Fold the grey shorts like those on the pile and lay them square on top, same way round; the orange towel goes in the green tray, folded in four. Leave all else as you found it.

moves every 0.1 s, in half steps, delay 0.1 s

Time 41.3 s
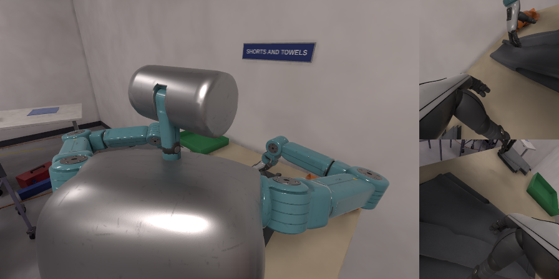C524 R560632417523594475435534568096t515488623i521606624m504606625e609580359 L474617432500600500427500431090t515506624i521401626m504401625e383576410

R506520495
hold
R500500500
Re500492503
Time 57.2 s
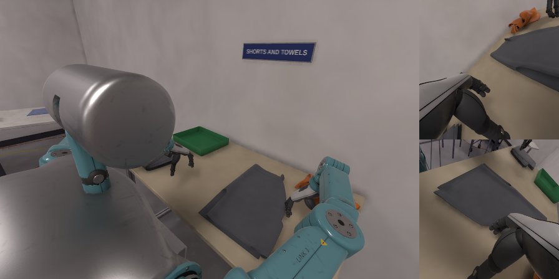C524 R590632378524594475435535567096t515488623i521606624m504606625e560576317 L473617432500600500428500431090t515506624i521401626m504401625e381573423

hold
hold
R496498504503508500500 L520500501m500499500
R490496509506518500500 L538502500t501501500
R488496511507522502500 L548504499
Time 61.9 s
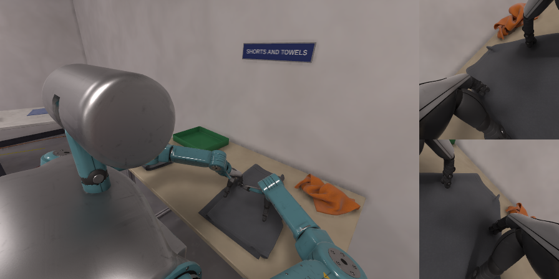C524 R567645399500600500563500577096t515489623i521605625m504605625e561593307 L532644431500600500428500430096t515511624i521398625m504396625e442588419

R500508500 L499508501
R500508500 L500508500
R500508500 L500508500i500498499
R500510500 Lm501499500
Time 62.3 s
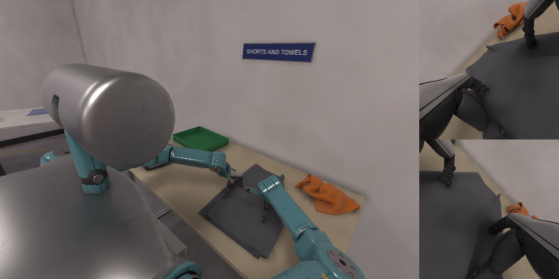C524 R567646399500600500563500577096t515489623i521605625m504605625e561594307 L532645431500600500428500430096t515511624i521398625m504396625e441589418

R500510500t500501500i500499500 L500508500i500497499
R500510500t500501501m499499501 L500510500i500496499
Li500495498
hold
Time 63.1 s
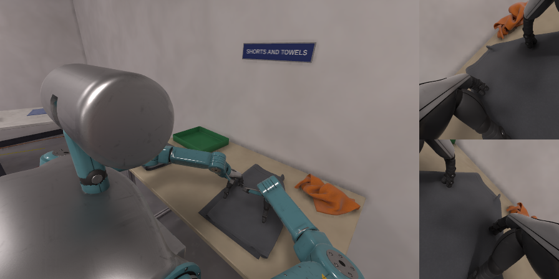C524 R567646399501600501563499577096t515489623i521604625m504604625e561594307 L532646431501600501429501430096t515511623i521394624m504396625e441589418

R501510499 L500510500t500498501
Rt501502500
Rt501504500i500498500 Lm500499501
Rt500506502i500494501m500495500 Lt500493502i500507501m500506501
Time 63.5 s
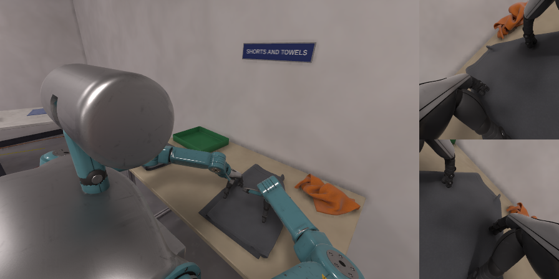C524 R567646399501600501563499577096t515490623i521604624m504604625e561594307 L532646431501600501429501430096t515511623i521395625m504396625e441590418

Lt500487503i500509503m500505501
R501512499 Lt500476504i500515504m500508501
Rt500508502i500497501m500499501 Lt501467502i499520503m500511500
Rt500513502i500494502m500498501 Li499517502m500509500
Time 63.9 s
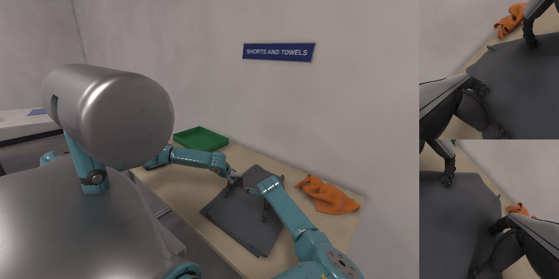C524 R567646399500600501563499577094t515492624i521600625m504602625e561594307 L533645431501600501428501430088t515504625i521402626m504399625e442589418

Rt500518502i500490502m500496501 L499512501t501480499m500506500
Rt500525501i499485502m500493501 Lt501484497i500511499m500505500
R501512499t501531499i499481501m500490501 L499512501t501488497i500511498m500506500
Rt501528498i499483500m500491500 Lt501493498i500508498m500504500
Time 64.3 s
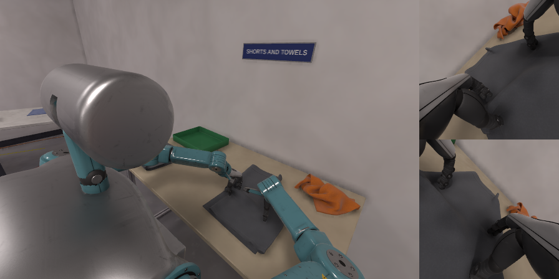C524 R567646399500600501563499577078t515503626i521593627m504600626e561594307 L533645431501600500428501430051t515478626i520415628m504409625e442589418

R501514499t502523496i500484498m500491499 Lt500507500i500500499m500501500
R501512499t502520494i500480496m500485498 Lt499520500i500493499m500498500
Rt501508497i500485497 Lt499522500i500491499
Rt500502499m500489499 Lt500521499i500491499
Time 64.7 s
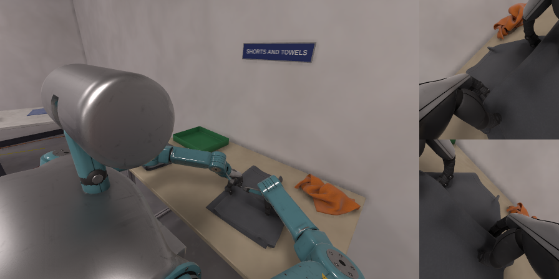C524 R567646400500600501563499577034t516532623i521577626m504585625e561594307 L533645431501600500428501430046t516477625i521419626m504413625e442589418

Rt499496501m500494500 L497508503t500516499i500493499m500499500
R500510497t499494502i500498500m500497501 Lt500511499i500495499m500499500
Rt499494502i500500501 L499508501
R502512496t499495502
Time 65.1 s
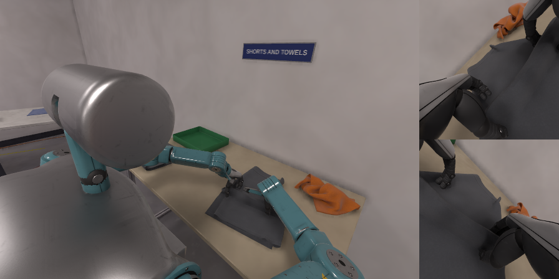C524 R567646400500600501563499577024t516533622i521569624m504575624e561594307 L533645431501600500428501430073t515499624i521411625m505412625e441589418

Rt499496501 L499510501t500496501i500503501m499501501
Rt499496501m500499500 Lt500489501i500507500m500502500
Lt501484501i500510500m500504500
Rt499495501i500501500 Lt501477500i500514500m500506500
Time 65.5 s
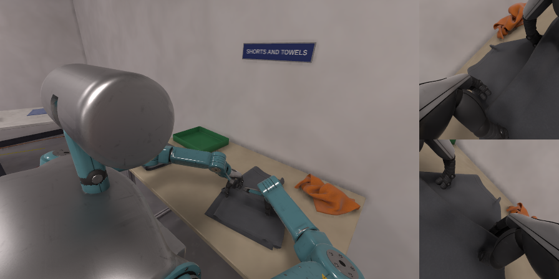C524 R567646400500600501563499577027t516530623i521569625m504575625e561594307 L533646431501600500428501430071t515498624i521411625m504412625e442589418

Rt499489501i500507500m500503500 Lt502469496i500520498m500511499
R500512497t499483501i500512500m500507500 L499512501i500518498m500511499
Rt500482501i500514500m500508500 Lt501486497m500511499
Rt500484501i500513501m500507501 Lt500498499m500509500
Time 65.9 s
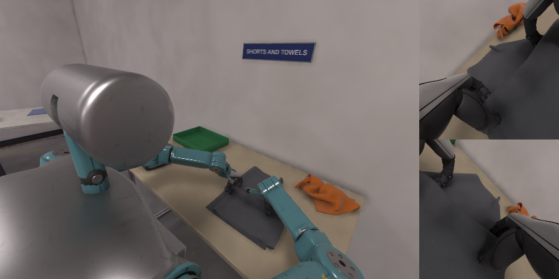C524 R567646400500600501563499577036t515524624i521573625m504578625e561594307 L533646431501600500428501430029t516470622i521429624m505423624e442589418

Rt500487500i500510500m500505500 Lt499504501i500503500
Rt500489500i500508500m500503501 Lt499505502i500501501m499504501
R501512499 L497510500t499505502
Rt500504500i500496500m500496500 Lt499505502i500499501m500501501
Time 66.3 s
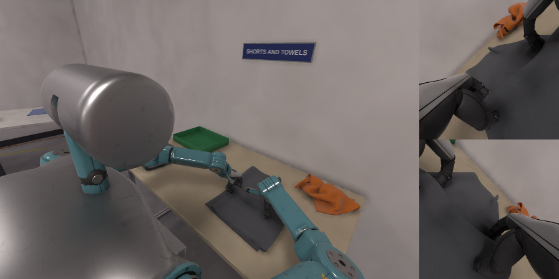C524 R567646399500600501563500577061t515509624i521584625m504585625e561594307 L533646432501600500428501430023t516470622i521433624m505430624e442590418

Rm500495500 Lt499508501i500495501m500497501
Ri500495500 Lt499511501i500490501m500493501
Rt500506500i500496500m500495500 Lt499512501i500489501m500492501
Rm500497500 Lt500511501i500489501m500492501
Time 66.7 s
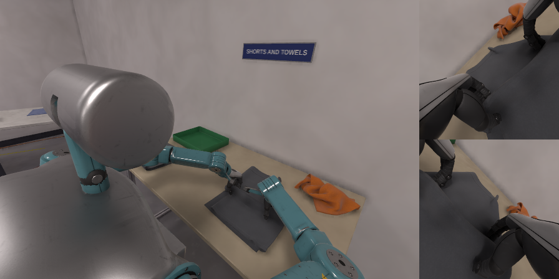C524 R567646399500600500563500577057t515509624i521582625m504582625e561594307 L533646431501600500428501430031t515476624i521431625m504428625e442589418

Ri500497500m500499500 Lt500509500i500491500m500493500
Rt501515499i500491499m500496499 Lt500507500i500492500
Rt502525497i500485498m500493499 L499512501
Rt502530494i500481497m500490498 L499510501t500495500i500503500m500503500
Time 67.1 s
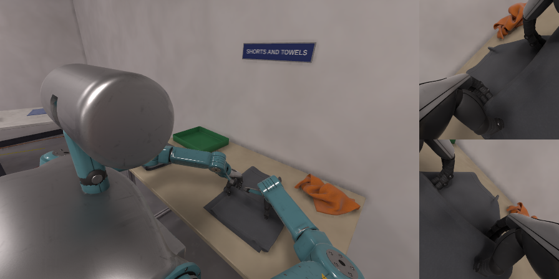C524 R567646399500600500563500577051t515513624i521578625m504579625e561594307 L533646431501600500428501430049t515486624i521422625m504421625e442589418

Rt502526493i500482496m500489498
Rt502519494i500485496m500489498 Lt500488500i500510500m500510500
Ri499488497m500491499 Lt501495500i500502500m500501500
R500510497t500506499i499491499m500493500 Lt501485497i500509498m500504499
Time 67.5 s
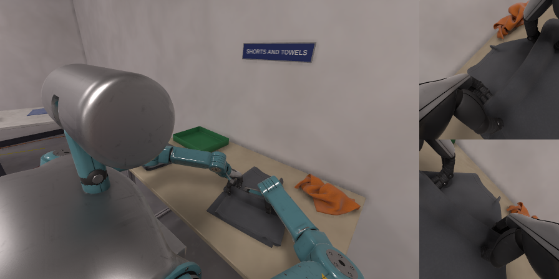C524 R567646400500600500563500577008t517541619i521561622m504567623e561595307 L533646431501600500428501430043t515482624i521425625m504423625e442589418

Rt500502500i499494499 Lt502475493i500516496m500508498
R500512497t499499501i500496500m500497501 Lt503472491i500519495m500510498
Rt499498502i500497500 Lt502479493m500509499
Rt499496502i500499501m500499501 L497510500t501488496i499511497m500507499
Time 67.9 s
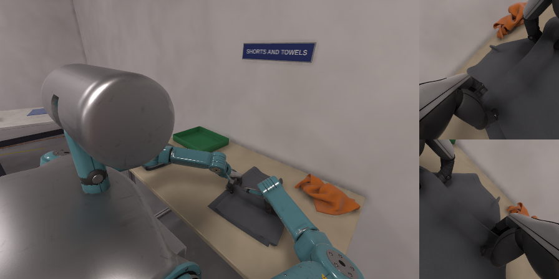C524 R567646400500600501563499577007t517540621i520560623m504563624e561595307 L533646431501600500428501430012t517461620i521437623m504431623e442590418

Rt499496502i500500501 Lt500495499i499508498m500503500
Rt499496502 L499510501t500499501i500506500
Rt499496501 Lt500502502i500504500m500501501
R500512497i501501500 Lt500495499i500508498m500504500
Rt499496501i501502501 Lt501490497i499510497m500505499
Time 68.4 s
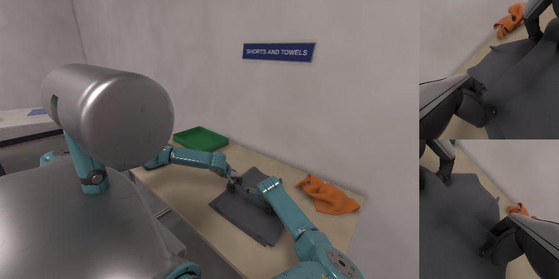C524 R567646400500600501563499577011t516535623i520559624m504563625e561594307 L533646431501600500428501430009t516460621i521438624m504435623e442590418

Rt499500502i500499501m500496501 Lt502483493i499514495m500507498
R500512497i500499501 Lt502482493i499515495m500507498
Rt500502501i500497501 Li500515495m500508498
Rt500504500i500496500m500494500 L496512501t502482492i500516494
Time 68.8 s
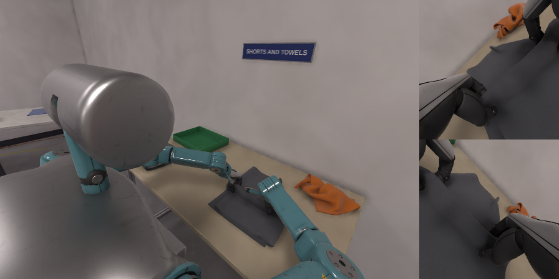C524 R567646400500600501563499577011t515534625i521559625m504561626e561594307 L533646431501600500428501430006t516459621i520440624m504437624e442590418

R500512497t500505500i500495500m500494499 Lt502481492m500509497
Rt500506500i500494500m500496499 Li499517494
Rt500501500i500494500m500499499
Rt500504499i500496499m500497499 Lt502480491m501509497
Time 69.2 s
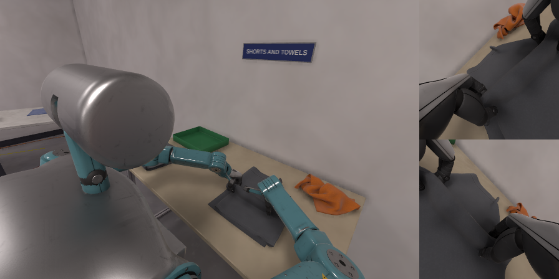C524 R567645400500600501563499577007t516535626i521556627m504559626e561594307 L533646431501600500428501430005t516459622i521440624m504438624e442590418

Rt501516494i499489495m500492497 Li499517493
Rt502528490i499482492m500489496
Rt503535484i498478488m500487494
Ri497478489
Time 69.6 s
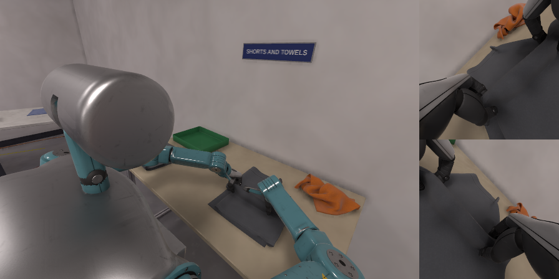C524 R567645400500600501563499577004t516536625i524554626m504558626e561594307 L533645431501600501428501430005t517459622i521440624m504438625e442590418

Ri495480490 Li499518493
Ri496479490
R503510497 L497510500
R503504497t504532485i498478489 L497504500500498503500m500509496
R503496497500500500500 L497496500t502479490
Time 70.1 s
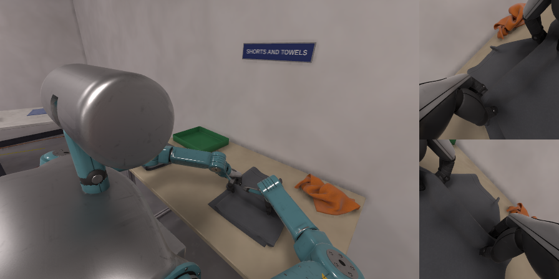C524 R567645400500600501563499577004t515537625i522555626m503558626e561594307 L533645431501600500428501430005t517460622i522441625m505438625e442589418

R502486496501500499500 L497486500500500500500
R500474497 L497476500501500499500m500508497
R500466500502500496500 L499468501
R500462500 L499462501501500499500t501478490
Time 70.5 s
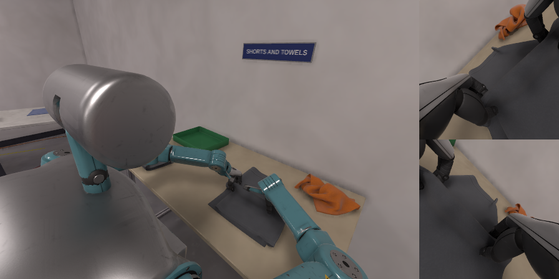C524 R567642399501600501563499577004t515537625i521555626m503557626e562593307 L532642431501600501429502430004t517460622i522441625m504440624e441588419

R500462500503500497500 L500460500503500497500
R500460500 L500460500i498518493m500508497
R500460497503500497500 L500460500503500497500
R501460499 L500460500
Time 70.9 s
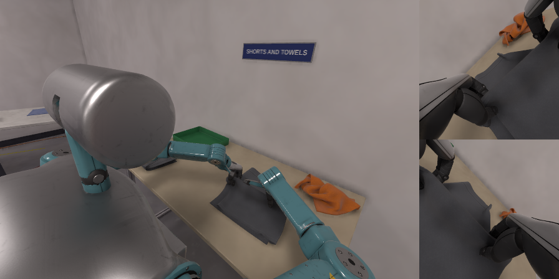C524 R567634399503600503563496577004t515537625i521555626m503557626e563590306 L532634431503600503429504430004t517460622i522441625m504441624e440585420

R500462500501500499500 L499462499501500499500t502477490
R500466500501500499500 L500466500501498499500i497519492e500478506
R499472499503500497500e507482499 L500470500503500497500
R499476499 L499476499t502476489m501508496
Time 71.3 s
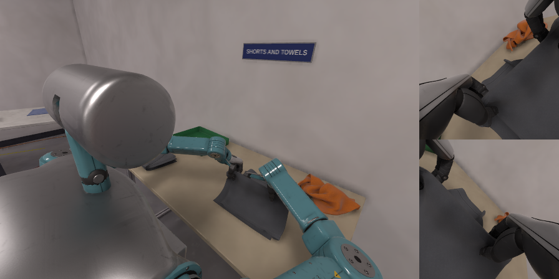C524 R567626399504600505563494577004t515537625i521555626m503557626e564587306 L532626432504600504429506429004t517460622i522441625m504441624e440581422

R500480500 L499480501
R500488500 L499488501
hold
hold
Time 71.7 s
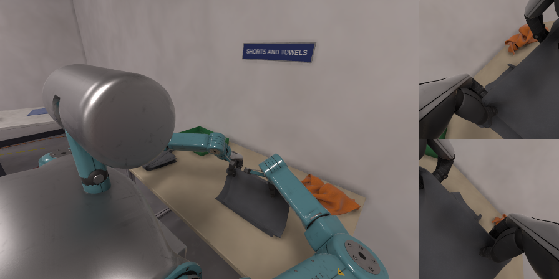C524 R567622399505600506563492577004t515537625i521555626m503557626e565585306 L532622431505600505429507430003t516460623i519441625m504442624e439579422

hold
R500490500501500499500 L499492501501498499500
R500482500503500497500 L499482501503498497500
R503474500 L501472501503500497500
R503470500503502497500 L501468501503500497500
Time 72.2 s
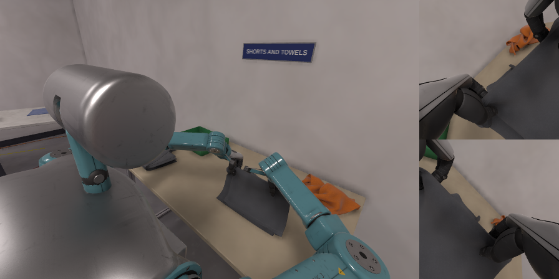C524 R567620399506600507563491577004t515537625i521555626m503557626e565584306 L532620432506600506430509430003t516460623i519441625m504442624e439578422

R504462502504500496500 L503464503504500496500
R503458503504500496500 L501458504504500496500
R504452504506500495500 L504452504506500495500
R505450506506500495500 L505450506506500495500
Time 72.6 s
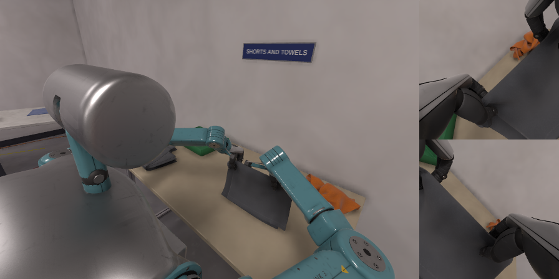C524 R568612400508599510563487577004t515537625i521555626m503557626e566581306 L533612432509599509430513430003t516460623i519441625m504442624e439575423

R507448507506500495500 L507448507506500495500
R508446509506500495500 L508446509506500495500e503472500
R509446510506500495500 L509446510507500493500e503472500
R509444510507500493500 L511444512507500493500e504474499
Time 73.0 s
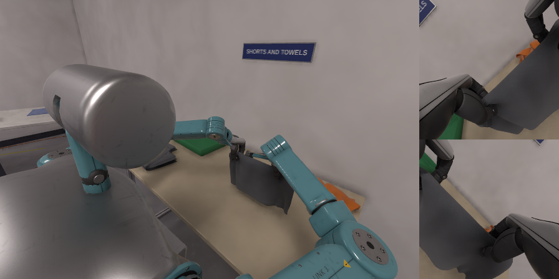C524 R569601402512598514562481576004t515538625i521555626m503557626e566577307 L535601434513598513430519431003t516459622i518441625m504442624e440571423

R512446513507500493500 L512448513507500493500e506478497
R515448516507500493500 L514448515506500495500e507478496
R516452518506500495500 L516450518505500493500e512480495
R516456518506500495500 L518454519505500493500e509480495
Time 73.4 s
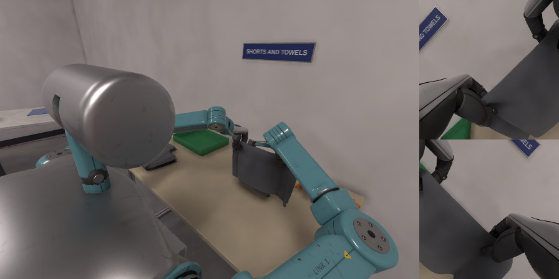C524 R572589405517597519561474575004t515538625i521556626m503557626e565571309 L537589437517597518431525432003t516459622i518441625m504442624e441565422

R516458518506500495500 L516458518507500493500
R518462516506500495500 L515464516506500495500
R516466515507500496500 L515468516504500496500
R514472515504500496500 L514472515504498496500
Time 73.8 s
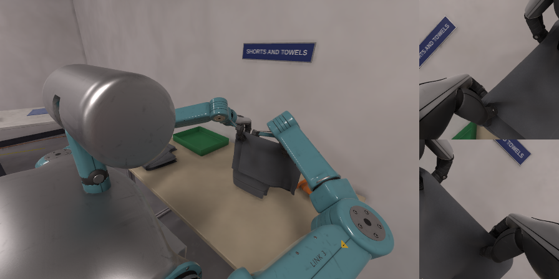C524 R576580409520595523560469574004t515538625i521556626m503557626e564567312 L541580441522595522432531433003t516459622i518441625m504442624e443562421

R511478512503500497500 L509478513504498496500
R508482509503500497500 L507482510503500497500
R504490504 L505490506
hold
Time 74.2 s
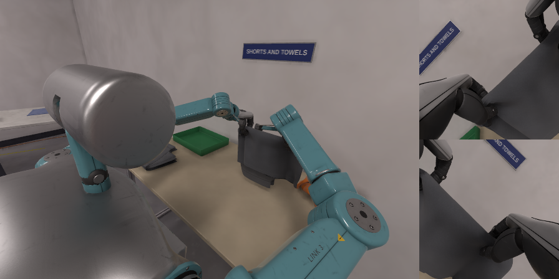C524 R579575412522594526560466573003t515538625i521556626m503557626e563565314 L544575444524594524433534434003t516459622i518441625m504442624e445560420

R500500500
hold
hold
B500503500
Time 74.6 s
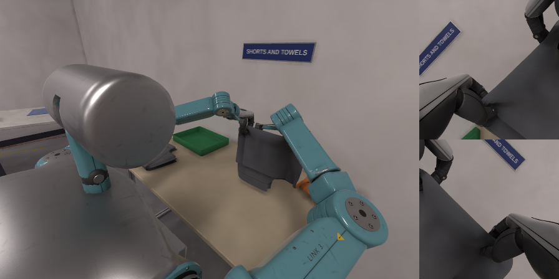C524 R579575412522594526559466573003t515538625i521556626m503557626e563565314 L544575444524594524433534434003t516459622i518441625m504442624e446559420

B500509500
B500516499
B499522499
B499528499
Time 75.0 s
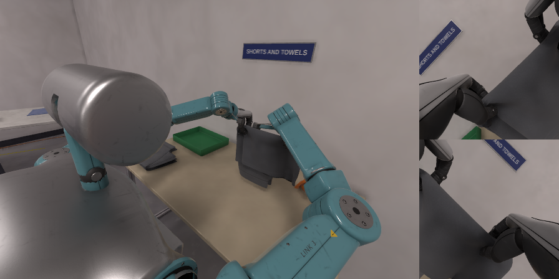C524 R576575414522594526560466573003t515538625i521556626m503557626e560565316 L542575446524594524433534434003t516459622i518441625m504442624e443559422

B499533499
B499539498
L499498501 B499544498
B499549498
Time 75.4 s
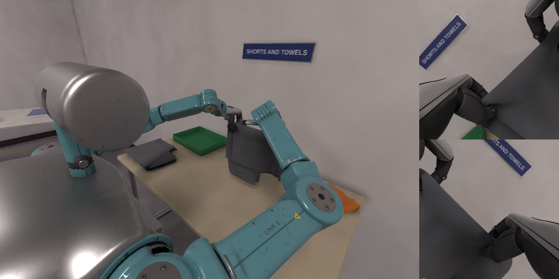C524 R566575423522594526560466572003t515538625i521556626m503557626e549565325 L531575455524594524433534434003t516459622i518441625m504442624e433559432

B499553498
B498557497
B498560497
B499563497
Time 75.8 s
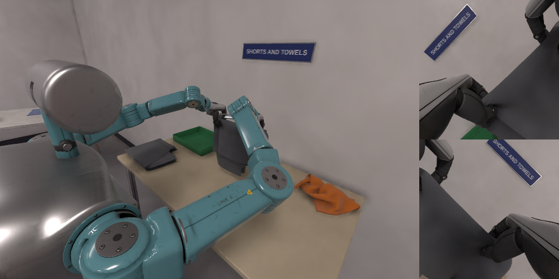C524 R549575438522594526560466572003t515538625i521556626m503557626e531565340 L514575470524594524432534435003t516459622i518441625m504442624e416559447

B499566498
B498568497
B498569497
B498570497
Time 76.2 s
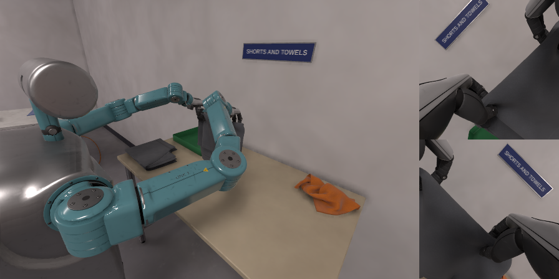C524 R528575456523594526561466572003t515538625i521556626m503557626e509565358 L494575489524594524432534435003t516459622i518441625m504442624e395559467

B498571497
L499500501 B498571497
B499570497
B499568497
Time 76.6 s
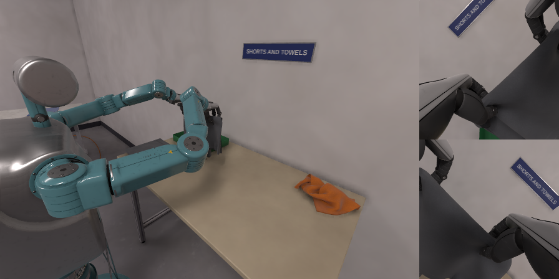C524 R505575476523594525562466571003t515538625i521556626m503557626e486565379 L471575509524594524431534436003t516459622i518441625m504442624e372559488

B498566497
B498563497
B498561498
B499558498
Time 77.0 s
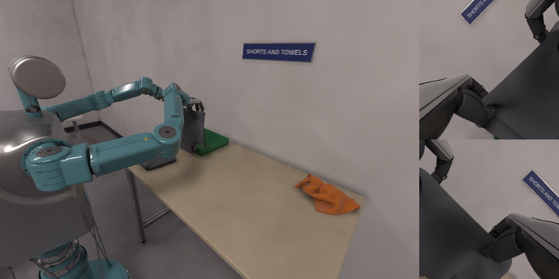C524 R484575495523594525562466570003t515538625i521556626m503557626e464565398 L450575529525594523431534436003t516459622i518441625m504442624e351559508

B499553498
B499549498
B499544498
B499539498
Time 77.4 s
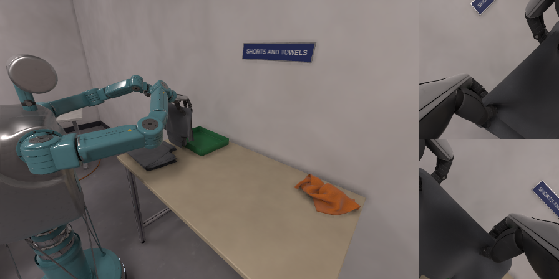C524 R467575511523594525563466570003t515538625i521556626m503557626e446565414 L433575545525594523430534437003t516459622i518441625m504442624e334559525

B499534498
B499528499
B499522499
B500516499
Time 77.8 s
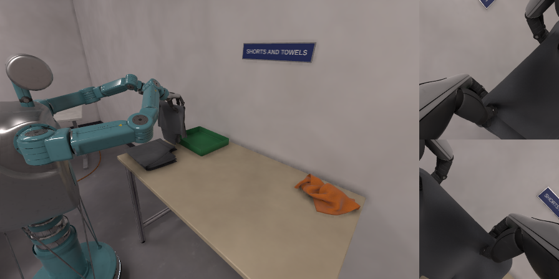C524 R456575521523594525563466570003t515538625i521556626m503557626e435565424 L423575555525594523430534437003t516459622i518441625m504442624e323559535

B500510500
hold
hold
hold
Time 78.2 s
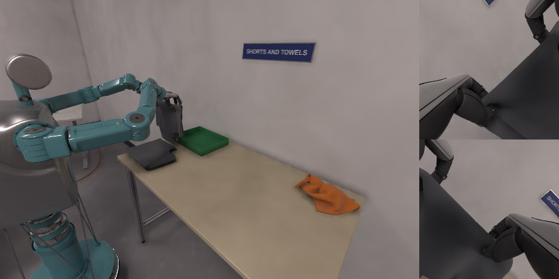C524 R452575525523594525563466570003t515538625i521556626m503557626e431565427 L419575558525594523430534437003t516459622i518441625m504442624e320559539

hold
hold
hold
hold
